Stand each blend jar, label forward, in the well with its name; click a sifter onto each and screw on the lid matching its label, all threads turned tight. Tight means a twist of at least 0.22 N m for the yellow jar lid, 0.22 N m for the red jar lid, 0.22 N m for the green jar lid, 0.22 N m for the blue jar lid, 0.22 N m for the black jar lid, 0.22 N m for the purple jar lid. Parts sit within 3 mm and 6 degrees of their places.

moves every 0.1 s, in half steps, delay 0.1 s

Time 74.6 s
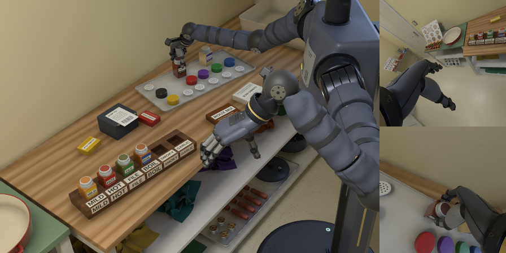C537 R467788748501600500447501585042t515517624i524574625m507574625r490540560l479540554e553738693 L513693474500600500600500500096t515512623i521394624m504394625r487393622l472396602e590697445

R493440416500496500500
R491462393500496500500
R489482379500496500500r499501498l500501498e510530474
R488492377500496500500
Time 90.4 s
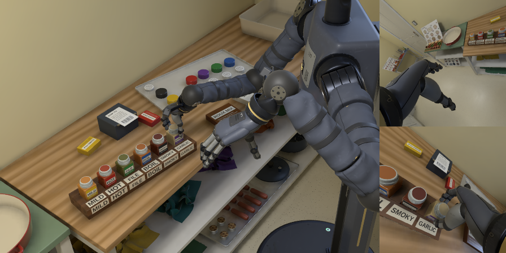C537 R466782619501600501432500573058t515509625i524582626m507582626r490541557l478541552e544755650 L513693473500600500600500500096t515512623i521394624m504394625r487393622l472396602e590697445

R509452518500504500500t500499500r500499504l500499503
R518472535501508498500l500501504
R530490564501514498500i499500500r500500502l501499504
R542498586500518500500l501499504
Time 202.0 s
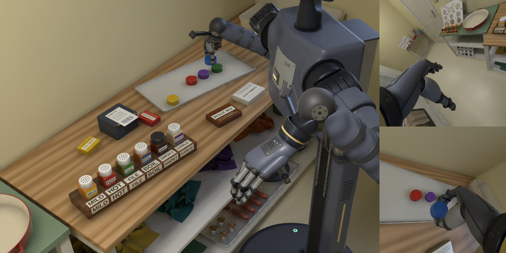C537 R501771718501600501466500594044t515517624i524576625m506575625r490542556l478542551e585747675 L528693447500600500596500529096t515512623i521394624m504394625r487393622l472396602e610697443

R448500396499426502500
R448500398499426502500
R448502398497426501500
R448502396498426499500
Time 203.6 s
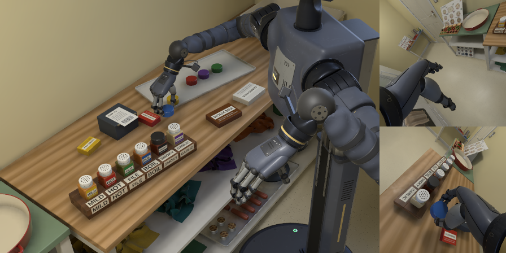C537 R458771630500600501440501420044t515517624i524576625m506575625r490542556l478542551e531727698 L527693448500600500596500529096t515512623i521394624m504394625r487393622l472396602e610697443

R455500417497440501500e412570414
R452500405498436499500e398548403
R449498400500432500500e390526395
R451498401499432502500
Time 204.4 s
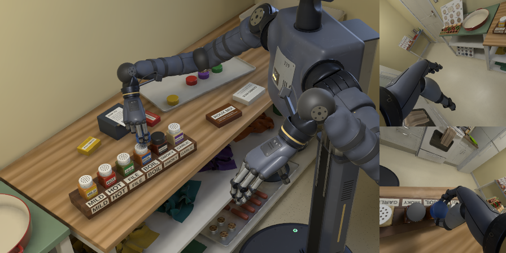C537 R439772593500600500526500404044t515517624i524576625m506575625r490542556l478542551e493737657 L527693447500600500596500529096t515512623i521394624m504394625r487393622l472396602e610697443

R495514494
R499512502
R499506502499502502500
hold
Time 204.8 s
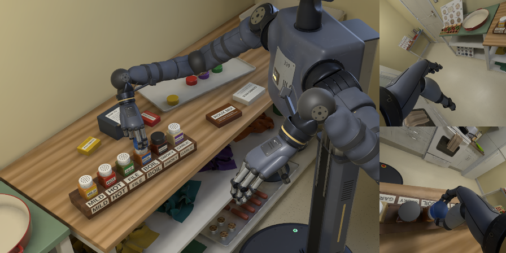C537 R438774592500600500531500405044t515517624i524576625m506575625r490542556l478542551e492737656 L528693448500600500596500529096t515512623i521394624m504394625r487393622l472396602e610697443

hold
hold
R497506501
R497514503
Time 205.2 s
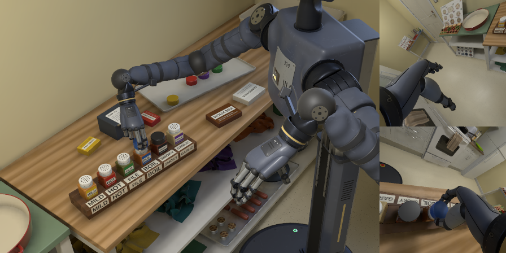C537 R438775592500600500531500405044t515517624i524576625m506575625r490542556l478542551e492737656 L528693447500600500596500529096t515512623i521394624m504394625r487393622l472396602e610697443

R497524501
R498528499500504500500
R500520500500522500500
R499508502500548500500
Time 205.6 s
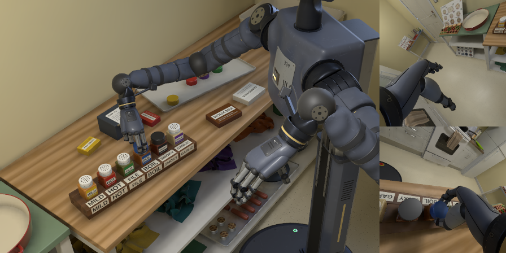C537 R438779592500600500524500403044t515517624i524576625m507575625r490542556l478542551e494739656 L528693447500600500596500529096t515512623i521394624m504394625r487393622l472396602e610697443

R499504502500578500500i498484497m500487497r500501499
R499504502500600500500
R499504502500610500500e561536532
R499504502500612500500
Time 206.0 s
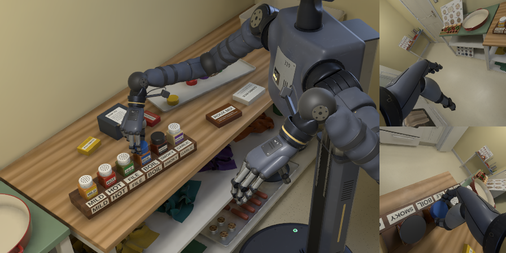C537 R438780592500600500457501410044t514517624i524576625m507575625r490543556l478542551e505745664 L528693448500600500596500529096t515512623i521394624m504394625r487393622l472396602e610697443

R499504502500612500500e553548479
R499504502500612500500
R499504502500612500500
R499504502502614501500
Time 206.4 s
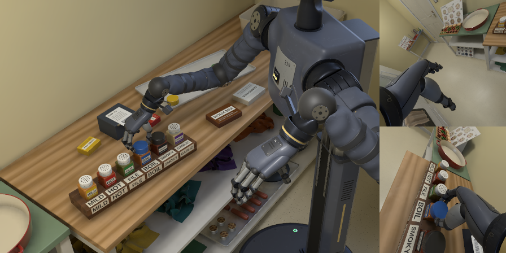C537 R438780592501600499404500471044t514517624i524575625m507575625r490543556l478542551e514756655 L528693448500600500596500529096t515512623i521394624m504394625r487393622l472396602e610697443

R499504502502614501500
R499504502502614501500
R499504502502614501500
R499504502502610501500
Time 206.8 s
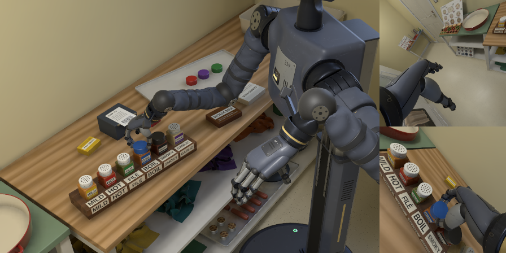C537 R438780593500600499415500553044t514517624i524575625m507575625r490543556l478542551e515761630 L528693447500600500596500529096t515512623i521394624m504394625r487393622l472396602e610697443

R500504500503594499500e478484409
R500504500503572499500t504530493
R499504502502542501500
hold
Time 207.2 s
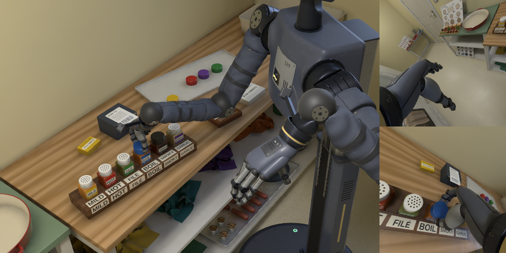C537 R438780592500600500454500589044t513517624i524575625m507575625r490543556l478542551e511758615 L528693447500600500596500529096t515512623i521394624m504394625r487393622l472396602e610697443

hold
hold
R499502502t504523496i498488498m499490498
R499500502t501508499i499496499m500497499
Rt500499500i500501500m500501500
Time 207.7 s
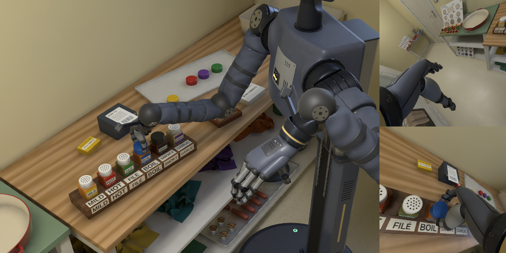C537 R438780592500600500455500589044t514516624i524575625m507575625r490543556l478542551e511758615 L528693447500600500596500529096t515512623i521394624m504394625r487393622l472396602e610697443

R499498502500498500500t499498500i500502500m500502500
R499498502500478500500t500498500i500503500m500503500
R499498502500452500500t500497500i500504500m500504500
R499500502500422500500t500495500i500505500m500506500r500500503l500499504
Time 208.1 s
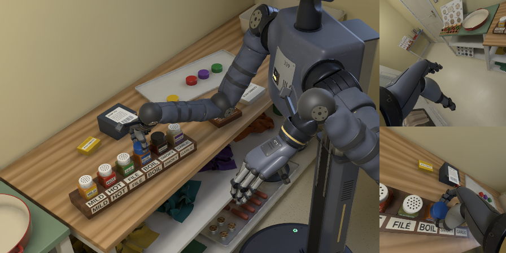C537 R438780592500600500445500583050t514513624i524578625m507578625r490543556l478542551e513759620 L527693447500600501596500529096t515512623i521394624m504394625r487393622l472396602e610697443

R499500502498400499500t500497500r500499503l500499503
R500500500498390499500t501499500r500498507l501498506
R500498500500388500500t501501500r500499503l500499503e506490615
R501498498500390500500l500500503
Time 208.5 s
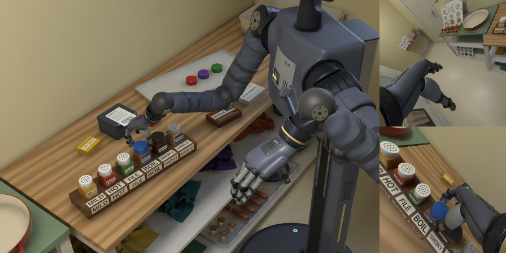C537 R438780593500600500403500523058t515510624i524582625m507583625r490541561l478540556e516760642 L528693448500600500596500529096t515512623i521394624m504394625r487393622l472396602e610697443

R501498498498390499500r500500502l500500502
R501498498498388499500r500500503
R498498499498388499500r500500502
R498498499496390499500r500500502l501500501
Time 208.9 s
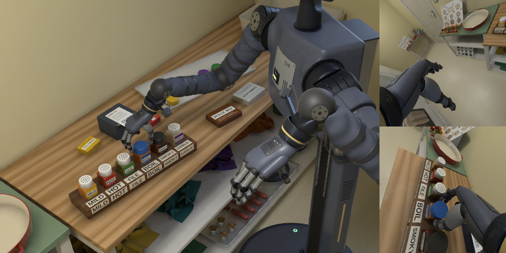C537 R438780592500600502418501443057t515510624i524582625m507583625r490541564l478540558e511751661 L528693448500600500596500529096t515512623i521394624m504394625r487393622l472396602e610697443

R497498501496390499500
R498498499498390499500e443460489
R498498499498392499500r500499501
R499498497496406499500
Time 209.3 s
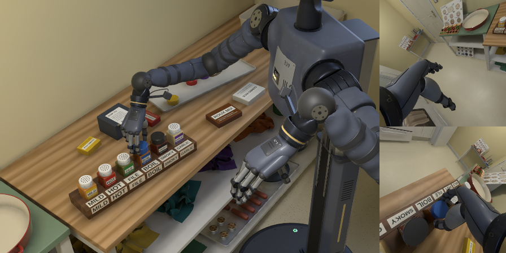C537 R438780592500600501487501401057t515510624i524582625m507583625r490541565l479540559e499741661 L528693448500600500596500529096t515512623i521394624m504394625r487393622l472396602e610697443

R501498498498428499500
R500498500500460500500
R500498500
hold
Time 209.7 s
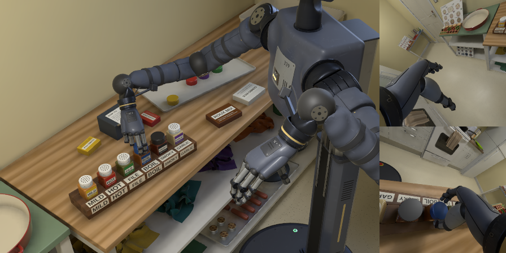C537 R438779592500600500531500405057t515510624i524582625m507583625r490540566l479540559e493738655 L527693447500600500596500529096t515512623i521394624m504394625r487393622l472396602e610697443

hold
R499502502t500504500i500496500m499496500
R499504502t500505500i500495500m499495500
Rt500505500i500495500m500495500
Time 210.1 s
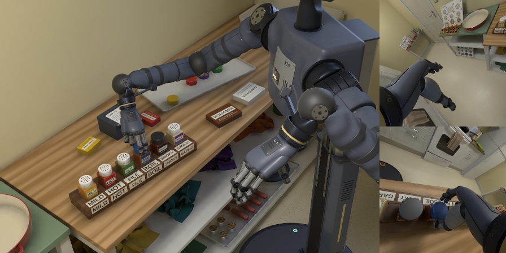C537 R438779592500600500531500405056t515511624i524582625m507582625r490540566l479540559e493738655 L528693448500600500596500529096t515512623i521394624m504394625r487393622l472396602e610697443

R499502502t500504500i500495500m500495500
Rt500504500i500495500m500495500
R500502500t500504499i500497499m500497499
Rt501516498i499493499m500493498r500501498l500500499
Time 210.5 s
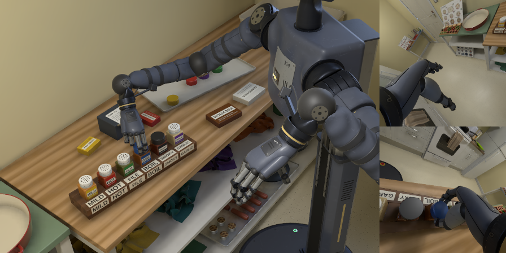C537 R438780592500600500531500405046t515515625i524576625m506577626r490540566l479540559e493738655 L528693447500600500596500529096t515512623i521394624m504394625r487393622l472396602e610697443

R499504502500504500500t502527494i499488498m500489496r500500497l500500497
R499502502500522500500t502529493i498487497m500487496
R499502502500548500500t502529493i498484497m500485496r500500497
R499504502500578500500r500500497l501501498
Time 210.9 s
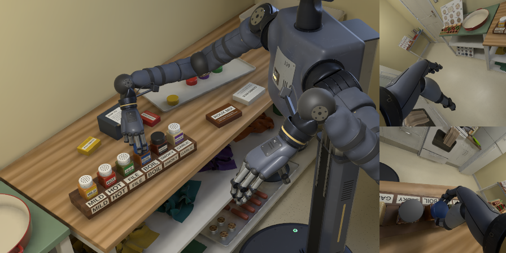C537 R438780592500600500513500401044t515518624i524576625m506576625r490540562l478540556e496740659 L528693447500600500596500529096t515512623i521394624m504394625r487393622l472396602e610697443

R499504502500600500500l501501498
R499504502500608500500r500500497l501501498e560536529
R497504501500608500500
R497504501500608500500t504529492r500501497l500500498
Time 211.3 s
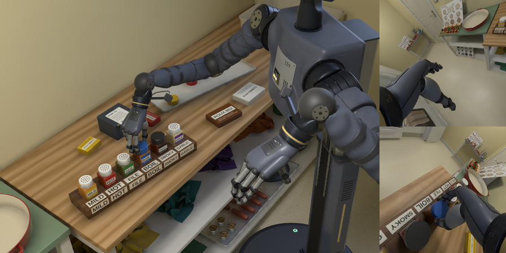C537 R438780592501600500440501420043t514517624i524575625m506576625r490540559l479541554e508747664 L528693448500600500596500529096t515512623i521394624m504394625r487393622l472396602e610697443

R497504501500610500500e545554451
R497504501500612500500l500500498
R497504501502614501500
R497504501502614501500r500501499l500501499
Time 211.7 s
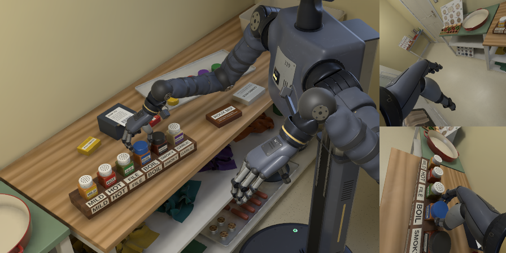C537 R438780592501600499400500490043t515517624i524575625m506576625r490541557l479541552e515758650 L528693448500600500596500529096t515512623i521394624m504394625r487393622l472396602e610697443

R497504501502614501500
R499504504502612501500
R499504504503610499500i498486497r499501499e481492392
R499502502503596499500
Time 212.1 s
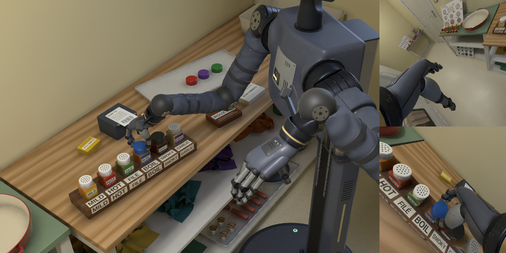C537 R438780593500600499426501567043t515516624i524575625m506575625r490542556l478542551e514760626 L528693447500600500596500529096t515512623i521394624m504394625r487393622l472396602e610697443

R499502502503576499500
R499502502502544501500
R501502503502516501500
hold
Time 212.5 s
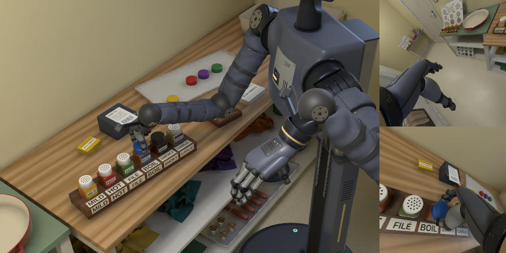C537 R438780592500600500455500589043t515517624i524575625m506575625r490542556l478542551e512758615 L528693447500600500596500529096t515512623i521394624m504394625r487393622l472396602e610697443

hold
Rt502524495i498489498m499489497
R499500502t501509499i499496499m500496499
R499498502t500499500i500501500m500501500
R499498502500496500500t500498500i500502500m501502500
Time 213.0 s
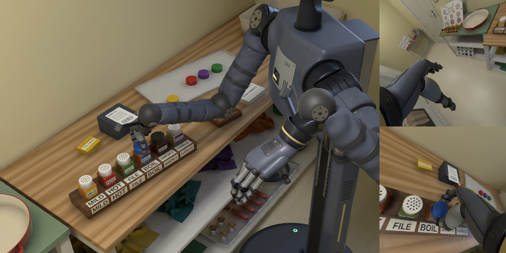C537 R438780593500600500455500589045t515515624i524575625m506576625r490542556l478542551e511758615 L528693447500600500596500529096t515512623i521394624m504394625r487393622l472396602e610697443

R497496501500478500500t500498500i500503500m500503500
R497498501500452500500t500497500i500504500m500504500
R499500502500422500500t500496500i500505500m500505500r500498503l500500502e516516578
R502500501500400500500i500504500r500498506l500499503
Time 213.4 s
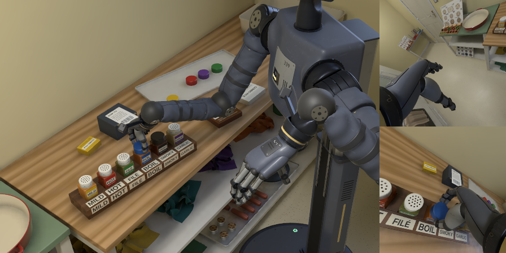C537 R437780593500600500434500575053t515511624i524579625m506580625r490542556l478542551e514760625 L527693447500600501596500529096t515512623i521394624m504394625r487393622l472396602e610697443

R502498501500390500500r500499505l501497504
R500498500498388499500t500501500r500500503l501498505e506490615
R501500498498388499500r500500502l500500503
R501500496498388499500r500500502l500500503
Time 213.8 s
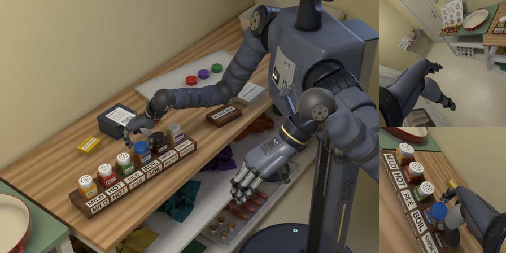C537 R437780593500600501400500502057t515510624i524582625m506582625r490541562l479539556e515758649 L528693448500600500596500529096t515512623i521394624m504394625r487393622l472396602e610697443

R501498498498388499500r500500502
R500498500498390499500r500500502
R500498500498390499500r500500502l501500501
R498498499496388499500r500500502
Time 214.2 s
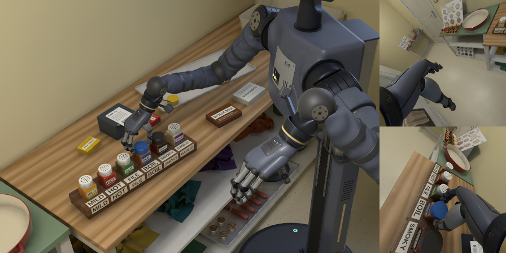C537 R438780592500600502431502427057t515510624i524582625m506582625r490540564l478539559e508747664 L528693448500600500596500529096t515512623i521394624m504394625r487393622l472396602e610697443

R498498499496388499500e445460489
R498498499498392499500
R501496498498408499500
R500496500498428499500
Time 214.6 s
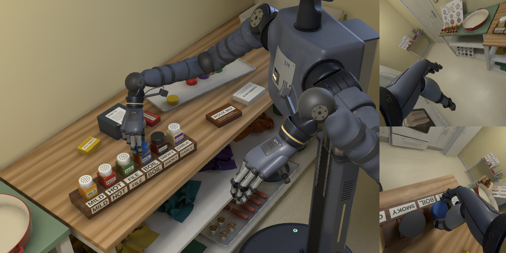C537 R438780592500600501506501400057t515510624i524582625m506582625r490540566l479539559e496739659 L528693448500600500596500529096t515512623i521394624m504394625r487393622l472396602e610697443

R502498501498460499500
R500500500
R500500500500498500500
hold
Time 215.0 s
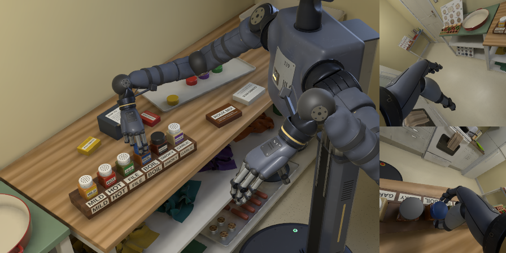C537 R438780592500600500531500405057t515510624i524582625m506582625r490540566l479539559e493737656 L528693448500600500596500529096t515512623i521394624m504394625r487393622l472396602e610697443

hold
R500502500t500504500i500496500m500496500
Rt500505500i500495500m500495500
R500502500t500505500i500495500m500495500
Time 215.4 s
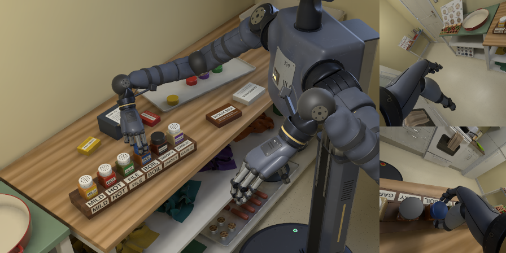C537 R438780592500600500531500405053t515512624i524580625m506580625r490540566l479539559e493737656 L527693447500600500596500529096t515512623i521394624m504394625r487393622l472396602e610697443

R500502500t500504500i500495500m500495500
R500504500t500499500i499500500m500495500
Rt500501500m499500500
Rt500511499i499495500m500496499r500500499l500500499
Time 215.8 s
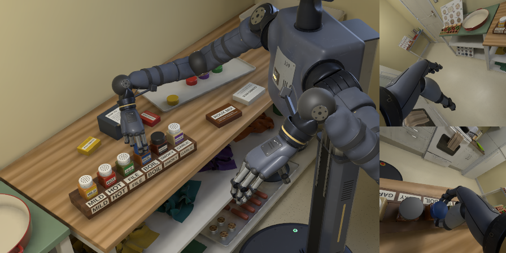C537 R438780592500600500531500405048t515514624i524577625m506576625r490540566l479539559e493738655 L528693447500600500596500529096t515512623i521394624m504394625r487393622l472396602e610697443

R499504502500504500500t501523496i499489499m500492498r500500497l500500497
R500502500500522500500t502530493i499486497m500487496
R500502500500546500500t503528493i499486497r500500497
R500502500500574500500t503529493i499484497m499485496r500500497l501501498
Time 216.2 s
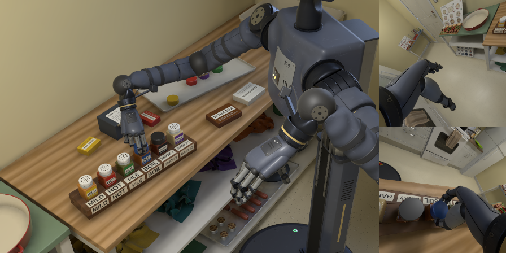C537 R438781592500600500520500402044t514517624i523576625m506576625r490540563l479539557e496739659 L528693448500600500596500529096t515512623i521394624m504394625r487393622l472396602e610697443

R500502500500594500500l501501498
R500502500500602500500r500500497l501501498
R499502502500604500500m500486496l500500498e555538513
R500502500500606500500r500501497l500500498
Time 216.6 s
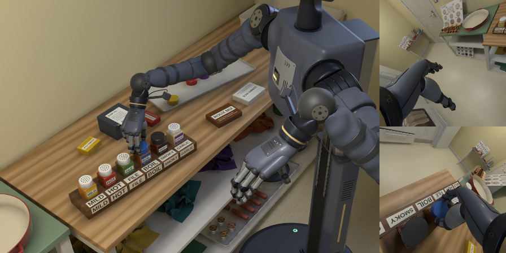C537 R438781592500600500452501412043t515517624i524576625m506575625r490540560l479540554e507746665 L528693448500600500596500529096t515512623i521394624m504394625r487393622l472396602e610697443

R500502500500606500500
R500502500500606500500t504530492r500501498l500501498
R500502500502606501500
R498502499502606501500
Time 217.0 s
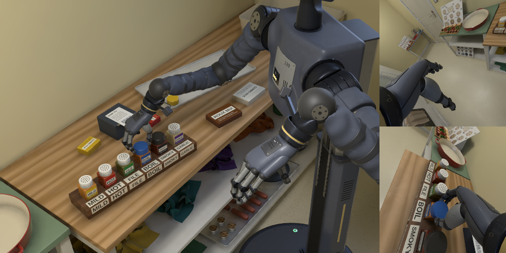C537 R438781592501600499404501472043t515517624i524576625m506575625r490541557l478541552e514756654 L528693448500600500596500529096t515512623i521394624m504394625r487393622l472396602e610697443

R498502499502606501500r500501499l500501499
R497502501502606501500
R499502502502604501500
R499502502502594501500t509530492i498487497r499501499
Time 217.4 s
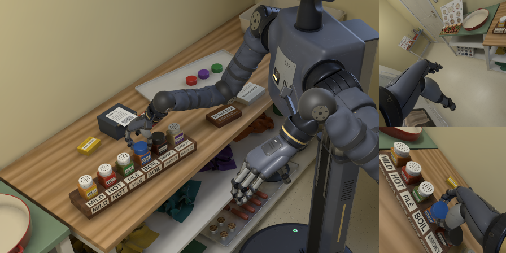C537 R438781592500600499412500548043t509516624i525574625m507575625r490542556l478542551e514760631 L528693447500600500596500529096t515512623i521394624m504394625r487393622l472396602e610697443

R501502503503580499500t513530493
R501500503501560498500t517531493i497488497
R499500502500544500500
R499500502500526500500t520531493i496487497
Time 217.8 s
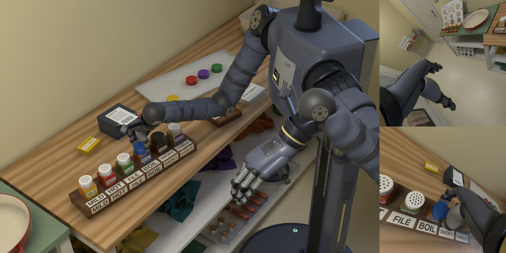C537 R438781592500600499448500586042t505517623i526574625m507575625r489543556l478542551e512758617 L528693447500600500596500529096t515512623i521394624m504394625r487393622l472396602e610697443

Rt521531492
Rt522531492
hold
hold
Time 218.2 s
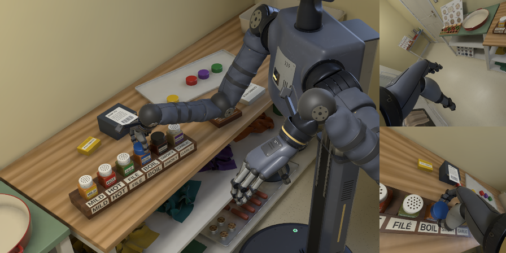C537 R438781592500600500454500589043t509516624i526574625m507574625r489543556l478542551e511758616 L528693447500600500596500529096t515512623i521394624m504394625r487393622l472396602e610697443

Rt520532491i495486497
hold
hold
hold
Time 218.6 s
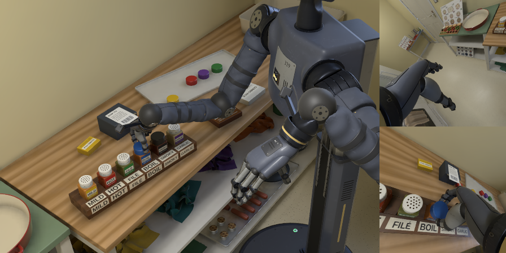C537 R438781593500600500454500589043t512516624i524575625m506574625r489543556l478542551e511758616 L528693447500600500596500529096t515512623i521394624m504394625r487393622l472396602e610697443

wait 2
R496502501t510518497i498491498m500493498
R496504501t501502500i500499500m500499500
Rt500499500i500501500m500501500
R496500501t501498500i500503500m500503500
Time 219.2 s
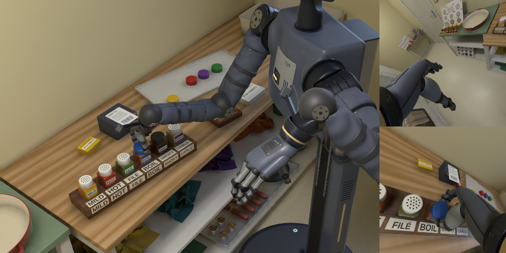C537 R438781593500600500455500589046t510514624i524575625m506575625r489543556l478542551e511758616 L528693448500600500596500529096t515512623i521394624m504394625r487393622l472396602e610697443

R498498499t502497500i500504500m500504500
R498494499t503494500i500507500m500507500r500499502l500499501
R498486499t504490500i500510500m500511500r500499504l500498504e499496489
R502476501t502494500r501497504l501497504e507498477
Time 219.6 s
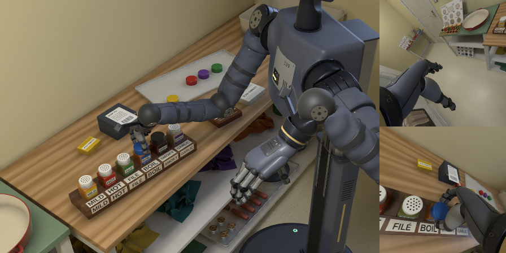C537 R437780593500600500455500589060t513507624i524583625m506582625r490542557l478541552e511757615 L527693448500600500596500529096t515512623i521394624m504394625r487393622l472396602e610697443

R504468508t501498500r500499505l501499505e514502467
R509466519e520504469
R517478545502502501500r500500503l500500503e527512494
R527494573502506501500r500500502e533522521
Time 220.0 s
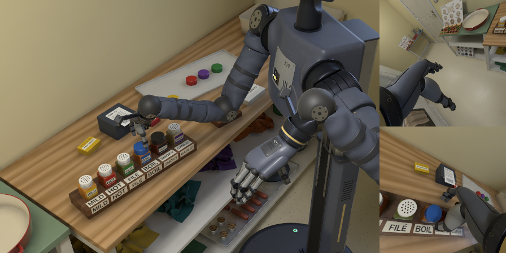C537 R440773598500600500456500590067t515505624i524587625m506588625r490541563l478540557e516759610 L528693447500600501596500529096t515512623i521394624m504394625r487393622l472396602e610697443

R534500599500506500500r500500502l500500502e538528541
R539500611500506500500r500500502e540526552
R542500616501508498500r500500502l501500501
R542500616501508498500
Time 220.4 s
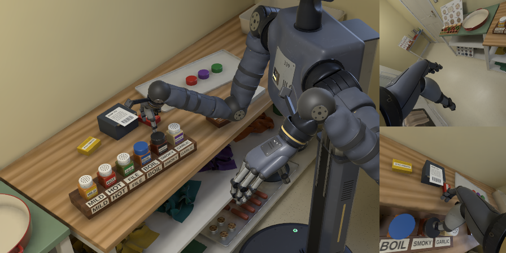C537 R448773621500600500461500592067t514505624i524587625m506588625r490540565l478540559e525764621 L528693448500600500596500529096t515512623i521394624m504394625r487393622l472396602e610697443

R540500615500506500500r500500501
R540500615502506501500
R542500616502508501500
R542500616500508500500
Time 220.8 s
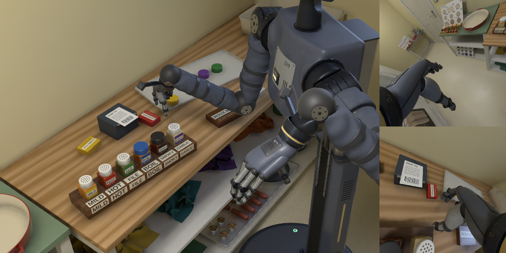C537 R458773646500600500465500594067t514505624i524587625m506588625r490540566l479539559e534767635 L528693448500600500596500529096t515512623i521394624m504394625r487393622l472396602e610697443

R542500616500506500500e542500561
R542500614503506499500e542498561
R540500613503508499500e540494554
R540500615500508500500
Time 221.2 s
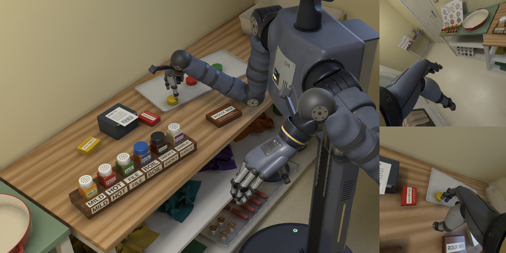C537 R467773671500600500470500595067t514505624i524588625m506588625r490540566l479539559e543767647 L528693448500600501596500529096t515512623i521394624m504394625r487393622l472396602e610697443

R542500616500506500500
R542500616502506501500
R542500616502508501500
R542500616500508500500
